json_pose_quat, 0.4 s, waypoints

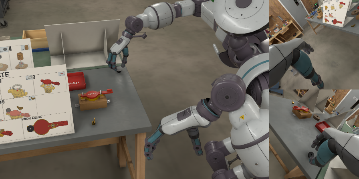R 677 -414 43, 3 3 -100, 81 59 4, 37, tips 22 29 153, 33 86 154, 9 87 155. L 480 496 265, 0 0 -100, -100 0 0, 119, tips 21 14 152, 30 -130 154, 6 -130 154. Base. Camera 606 1170 925, -1 -83 -55, -100 1 0
{"right": {"position": [0.677, -0.414, 0.043], "rotation": [0.008, 0.453, 0.891, 0.018], "gripper": 0.037, "thumb": [0.022, 0.029, 0.153], "index": [0.033, 0.086, 0.154], "middle": [0.009, 0.087, 0.155]}, "left": {"position": [0.480, 0.496, 0.265], "rotation": [0.000, 0.707, -0.707, 0.000], "gripper": 0.119, "thumb": [0.021, 0.014, 0.152], "index": [0.030, -0.130, 0.154], "middle": [0.006, -0.130, 0.154]}, "base": [0.000, 0.000, 0.000]}

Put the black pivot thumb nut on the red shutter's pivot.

{"right": {"position": [0.677, -0.413, 0.018], "rotation": [0.009, 0.453, 0.891, 0.020]}}
